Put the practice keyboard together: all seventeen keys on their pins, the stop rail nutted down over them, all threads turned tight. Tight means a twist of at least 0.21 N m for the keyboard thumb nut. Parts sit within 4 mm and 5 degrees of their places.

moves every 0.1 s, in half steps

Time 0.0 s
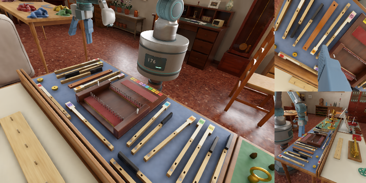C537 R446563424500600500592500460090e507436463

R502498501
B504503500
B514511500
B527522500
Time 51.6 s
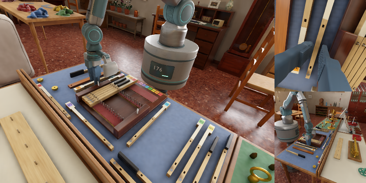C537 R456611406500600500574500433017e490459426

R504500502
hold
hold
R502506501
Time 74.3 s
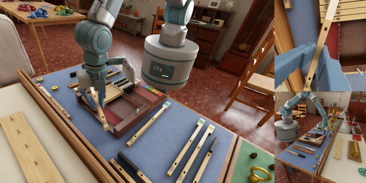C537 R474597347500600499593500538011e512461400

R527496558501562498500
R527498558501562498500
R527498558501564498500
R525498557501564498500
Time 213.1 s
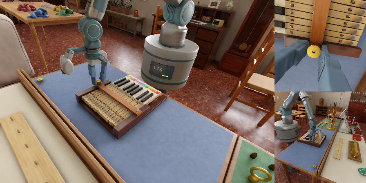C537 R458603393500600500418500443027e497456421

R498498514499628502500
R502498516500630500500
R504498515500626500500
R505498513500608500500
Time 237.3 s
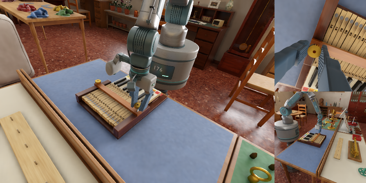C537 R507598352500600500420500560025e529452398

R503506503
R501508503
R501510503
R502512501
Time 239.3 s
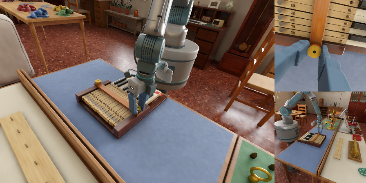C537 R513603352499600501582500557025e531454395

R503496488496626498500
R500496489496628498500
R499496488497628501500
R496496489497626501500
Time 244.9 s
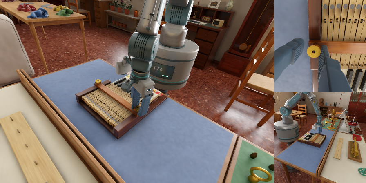C537 R508602354500600500447500585036e528454396

R502498501500502500464
hold
hold
hold
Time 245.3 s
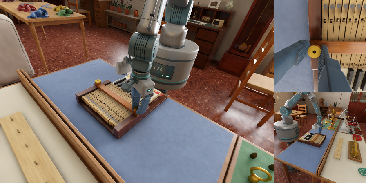C537 R509602353500600500448500585025e528454396

hold
hold
R501498503498514499500
R505498504498540499500
R508498506498574499500
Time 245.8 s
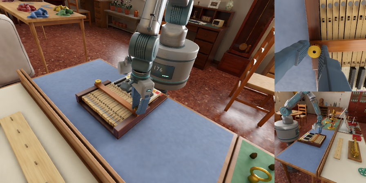C537 R509602354500600500458500591025e528454396

R511498505498604499500
R514498504498620499500
R515498500498628499500
R514498498498628499500
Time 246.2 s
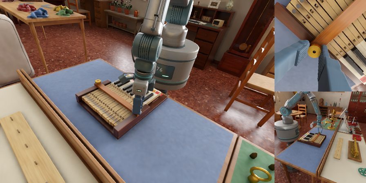C537 R511602354499600501534500594025e530454396

R514498493498630499500
R510498491496630498500
R509498489496630498500
R506498487496628498500
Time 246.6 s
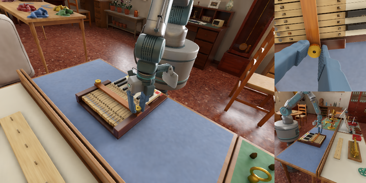C537 R513602352500600501595500532025e531454395

R501498487498628499500
R499498487498628499500
R497498488497628501500
R494498489497628501500
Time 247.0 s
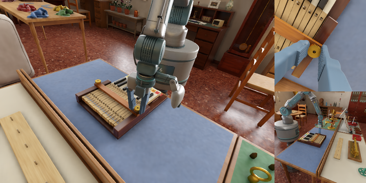C537 R513602349500600501585500447025e531456394

R491498491497630501500
R488498493497630501500
R486498496497628501500
R487498501497628501500
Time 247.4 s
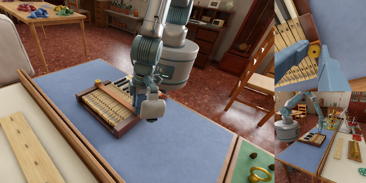C537 R511602348501600501512501401025e530456394

R486498502499628502500
R487498505499630502500
R488498508499628502500
R491498511499628502500
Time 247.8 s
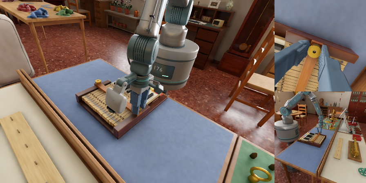C537 R508603348501600500430500429025e528457394

R492498514499628502500
R496498514500618500500
R499498513500600500500
R500498511500572500500
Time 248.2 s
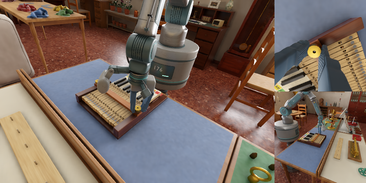C537 R507603351500600500400500501025e528456395

R499498506500544500500
R500498504500522500511
hold
hold
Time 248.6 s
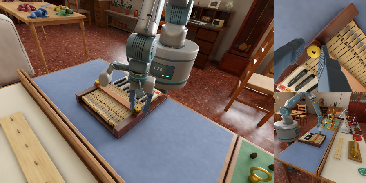C537 R507603351500600500403500523036e527456396

hold
R497498501500490500500
R494498499500474500500
R493498495500444500500
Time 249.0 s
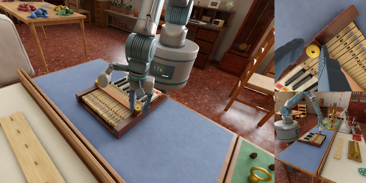C537 R506603351500600500401500515036e527456396

R499496488499408502500
R505496485499382502500
R510498483502372501500
R513498486502370501500
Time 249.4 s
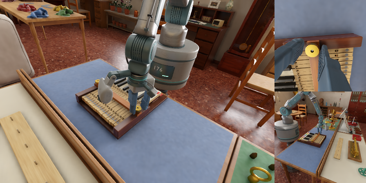C537 R507602348500600500416500445036e528457394

R514498489500372500500
R517496492498372499500
R519498496500372500500
R520498500500370500500
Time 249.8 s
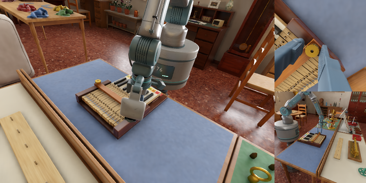C537 R510603346500600500490500400036e530457393

R520498504500372500500
R518496508500372500500
R518498514500372500500
R514498517500370500500
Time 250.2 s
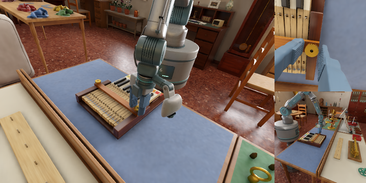C537 R513603348499600500571500430036e532456393

R509498519500372500500
R506498520502372501500
R502498521502372501500
R497498521502370501500
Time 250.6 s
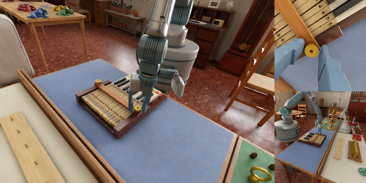C537 R515603351499600500599501512036e532454395

R491496520502372501500
R487498518502372501500
R486498516502372501500
R484498511502370501500
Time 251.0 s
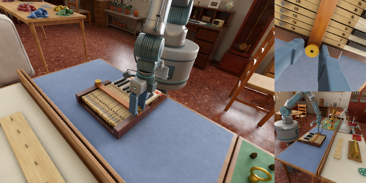C537 R513603354500600500553500585036e530454396

R482498507502370501500
R483498503500380500500
R485498500500398500500
R491498496500422500500
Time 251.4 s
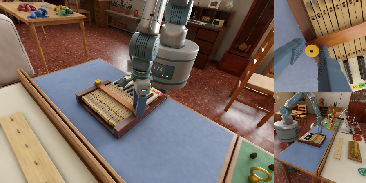C537 R509603355500600500474500597036e528454397

R496498494501442503500
R499498493499464502500
R502496496
R500496500500496500500
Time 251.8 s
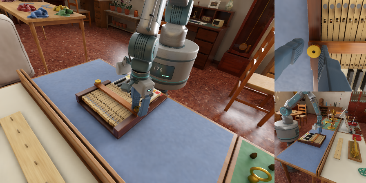C537 R508603354500600500447500585036e528455396

hold
hold
R502498501500502500464
hold
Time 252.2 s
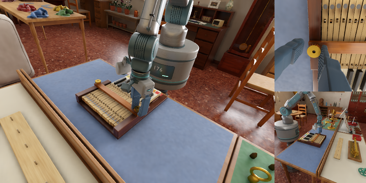C537 R508602354500600500447500585036e528455396

hold
R501498503
R501498503500504500500
R503498503498526499500
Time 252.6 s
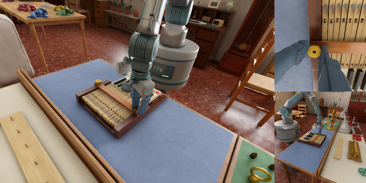C537 R509602353500600500448499586025e528455396

R507498505498556499500
R511498505498590499500
R514498504498614499500
R514498502498626499500
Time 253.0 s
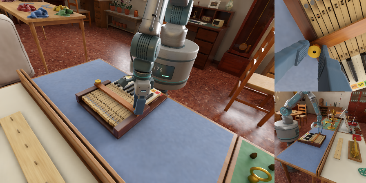C537 R510603354499600500501500600025e529454396

R516498498498628499500
R515498496498628499500
R512498492498628499500
R511498490498630499500
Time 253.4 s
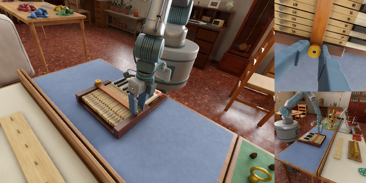C537 R513603353499600501578500562025e531454395

R507498488496630498500
R504498486496628498500
R501498487497628501500
R499498487497628501500
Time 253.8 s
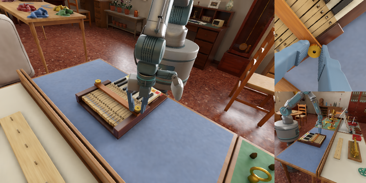C537 R513603350500600501598500478025e531455394

R494498489497630501500
R491498490497630501500
R490498493497630501500
R487498494497628501500
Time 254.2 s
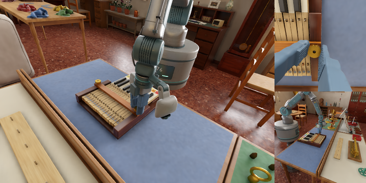C537 R512603348500600501543501410025e530456393

R487498499497628501500
R487498501497628501500
R487498505497630501500
R488498508499630502500
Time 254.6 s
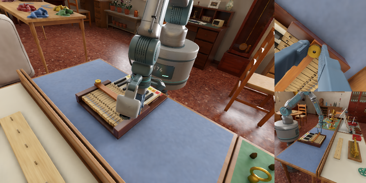C537 R509603348500600500457500410025e529457394

R489498510500628500500
R493498512500628500500
R494498513500624500500
R496498514500608500500
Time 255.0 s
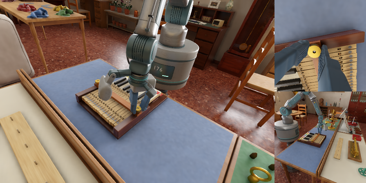C537 R507603350500600500403500476025e528456395

R500498511500588500500
R500498509500558500500
R500498504500532500511
R500498504500514500500
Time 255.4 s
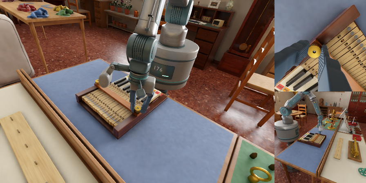C537 R507603351500600500402500521025e528456395

hold
hold
R500498500500496500500
R496498498500482500500
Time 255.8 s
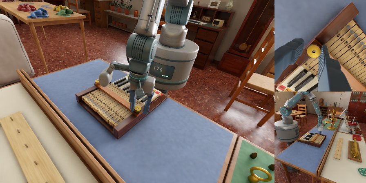C537 R507603351500600500403500523036e527456395

R493498497500460500500
R495498491500424500500
R502498486500392500500
R507498484500376500500
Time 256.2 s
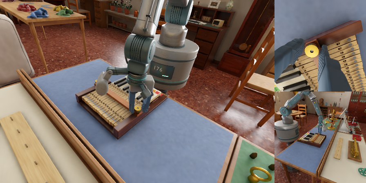C537 R506603350500600500403500476036e527457395

R511498485500372500500
R514496489499372502500
R516496489499370502500
R518496493500370500500
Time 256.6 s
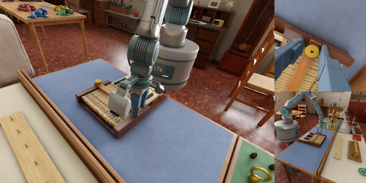C537 R508603347499600500458500409036e529457393

R521498498500372500500
R521498503500372500500
R518498508500372500500
R517498512500372500500
